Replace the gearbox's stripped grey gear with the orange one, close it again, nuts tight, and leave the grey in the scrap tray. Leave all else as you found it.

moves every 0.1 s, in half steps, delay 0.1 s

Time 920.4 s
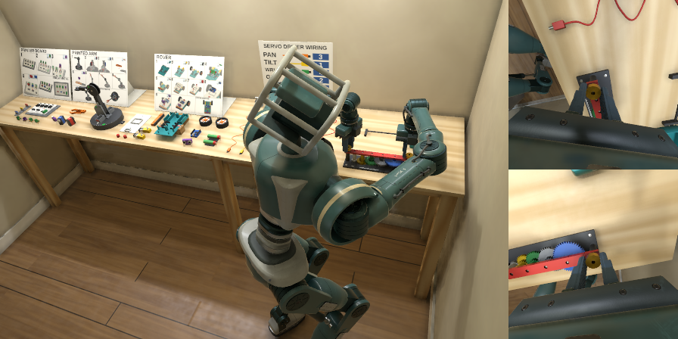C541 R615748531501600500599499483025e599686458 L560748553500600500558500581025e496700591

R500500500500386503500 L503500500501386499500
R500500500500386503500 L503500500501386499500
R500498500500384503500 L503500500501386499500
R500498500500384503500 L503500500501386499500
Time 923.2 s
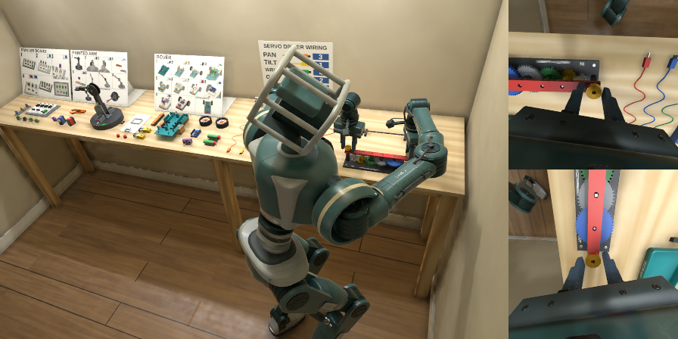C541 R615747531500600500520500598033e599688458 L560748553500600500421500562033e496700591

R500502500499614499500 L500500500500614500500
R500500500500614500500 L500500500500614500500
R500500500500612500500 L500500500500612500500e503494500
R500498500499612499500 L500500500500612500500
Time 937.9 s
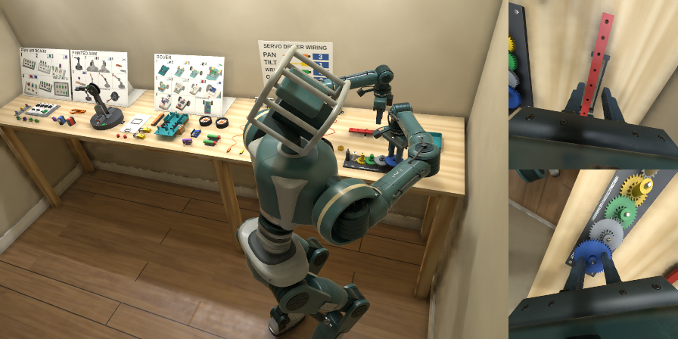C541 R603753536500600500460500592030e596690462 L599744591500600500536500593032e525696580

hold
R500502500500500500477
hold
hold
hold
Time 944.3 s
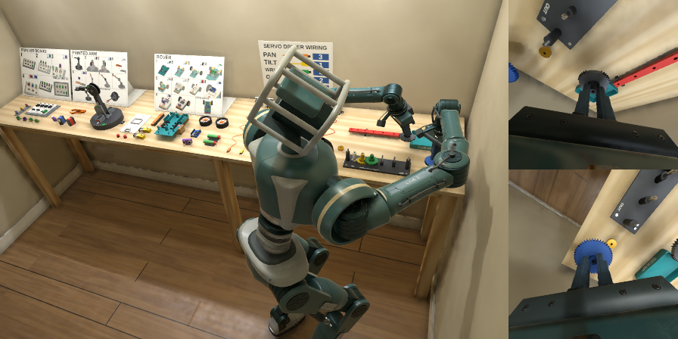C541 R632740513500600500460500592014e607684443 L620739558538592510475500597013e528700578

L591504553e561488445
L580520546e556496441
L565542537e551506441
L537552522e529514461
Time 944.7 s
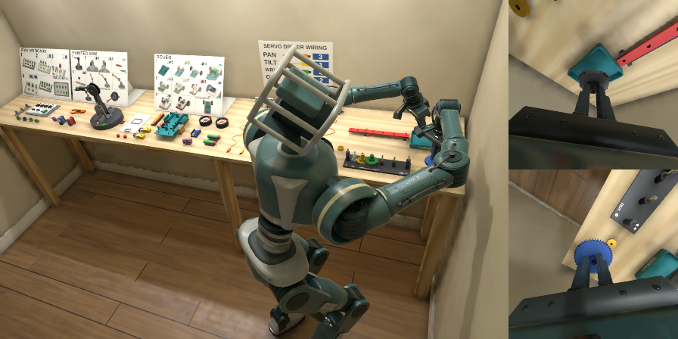C541 R632740513500600500460500592014e607684443 L639743569539592510475500597013e543698564

L514546508
L501526501
L500510500
hold
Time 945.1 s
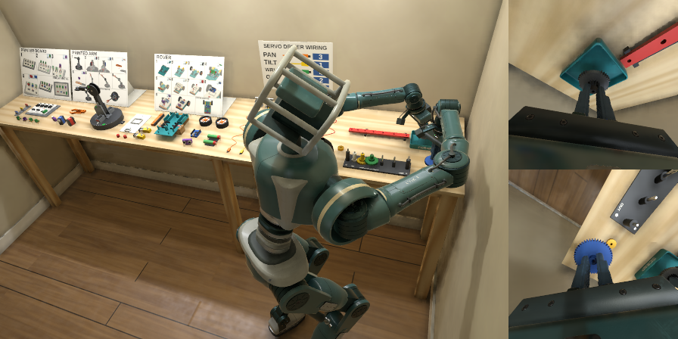C541 R632740513500600500460500592014e607684443 L641749570539591510475500597013e544700561

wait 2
L496512496
L493524493
L493534496
L499534499
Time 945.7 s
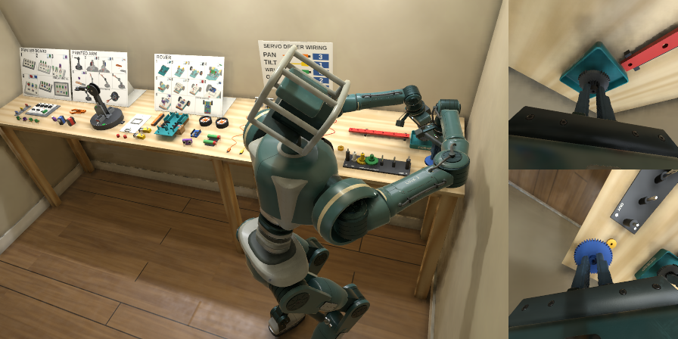C541 R632740513500600500460500592014e607684443 L640752570539591510475500597013e543702562

L500530500
L500522500
L500514500
L500512500
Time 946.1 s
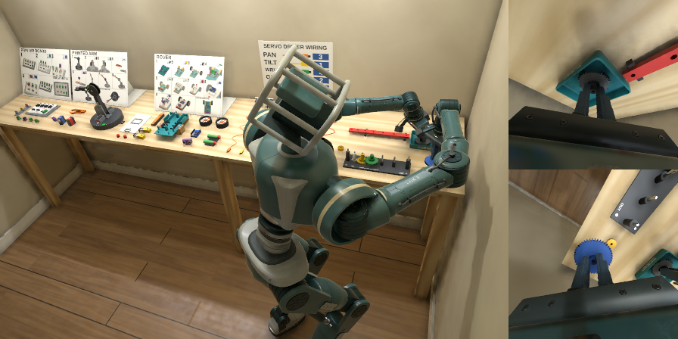C541 R632740513500600500460500592014e607684443 L640758569539591510475500597013e543705562

hold
hold
L500502500500500500517
hold
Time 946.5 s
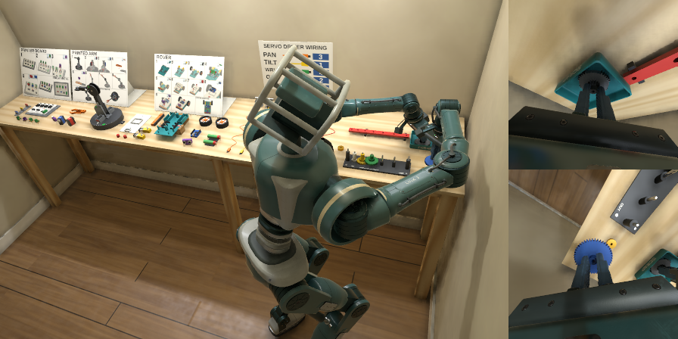C541 R632740513500600500460500592014e607684443 L640759569539591510475500597013e543706561

hold
hold
L500496500
L500484500
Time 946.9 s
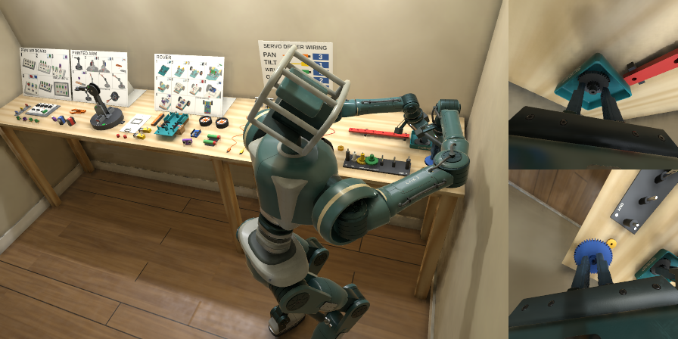C541 R632740513500600500460500592014e607684443 L640759569539591510475500597030e543706561

L497470500
L487456502499500501500
L470452505
L435466513499500504500
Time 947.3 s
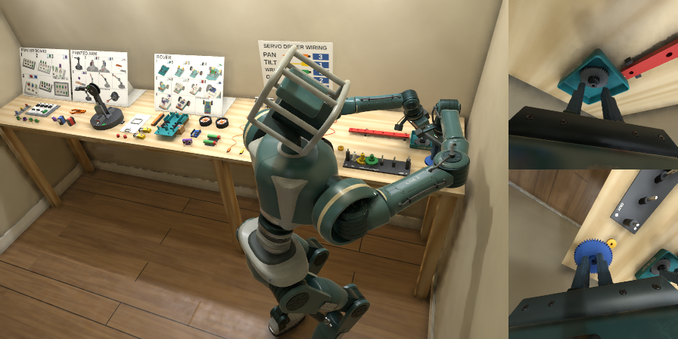C541 R632740513500600500460500592014e607684443 L638752570539592510475500597030e540703565

L399486520499500507500e421498580
L377500522496500510500
L373502520496500510500
L372504519497500511500
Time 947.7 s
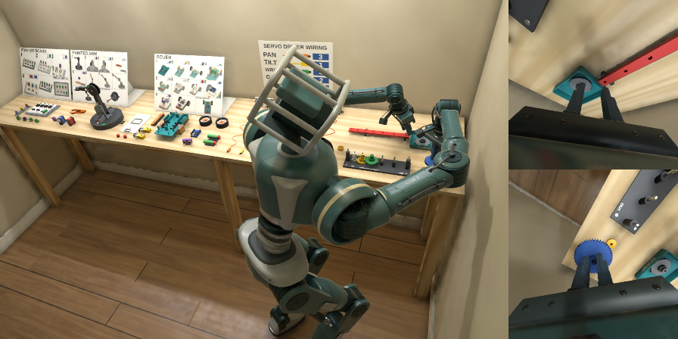C541 R632740514500600500460500592014e607684443 L621749573536593509475500597030e527703578

L370506518497500511500
L370504518496500510500
L372506516496500510500e389488535
L372504513496500510500
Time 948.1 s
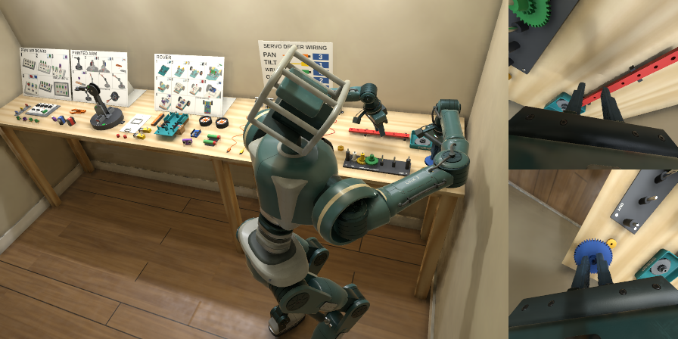C541 R632740513500600500460500592014e607684443 L591749577529595508475500597030e499703590

L372504513496500513500
L370504512496500513500
L372504510496500510500
L370504509496500510500
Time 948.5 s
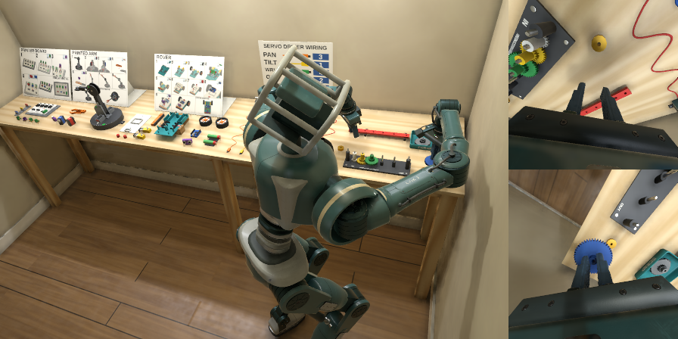C541 R632740513500600500460500592014e607684443 L568750579523597506475500597030e482700592

L370504509497500511500
L371504508497500511500
L370504506496500510500
L371502505496500510500
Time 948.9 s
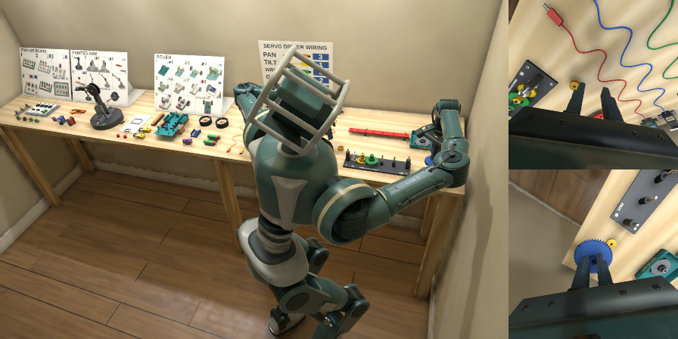C541 R632740513500600500460500592014e607684443 L538750581516599505475500597030e451691586

L370502503496500510500e391450438
L371502502496500510500e400454428
L373502500496500510500e404454418
L373502498497500511500e414454410
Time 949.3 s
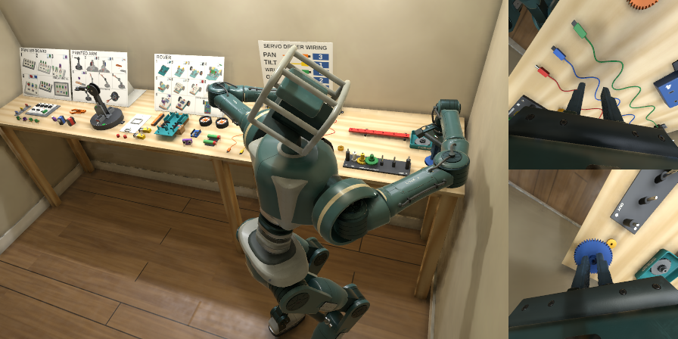C541 R632740513500600500460500592014e607684443 L514751581510599503475500597030e434683576

L375502498497500511500e424456406
L380502499497500509500e438458403
L390502497497500509500e449464408
L414502498499500507500e464476427
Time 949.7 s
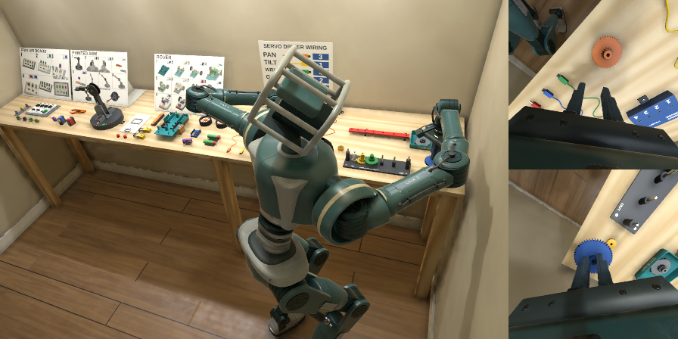C541 R632740513500600500460500592014e607684443 L488751580504600501475500597030e418674556

L441500499
L469500501
hold
L500500500499500501500
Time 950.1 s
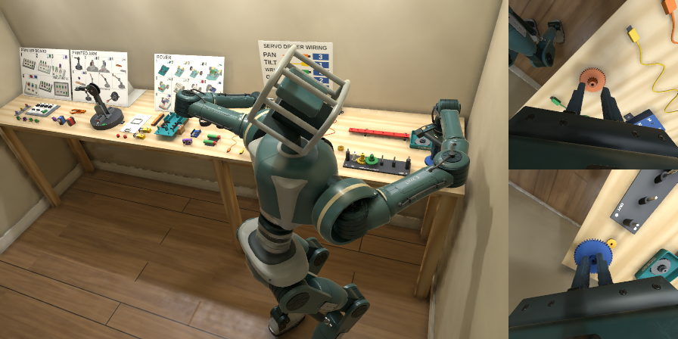C541 R632740513500600500460500592014e607684443 L474751580501600500475500597030e413670544

hold
hold
L506510500
L510522501
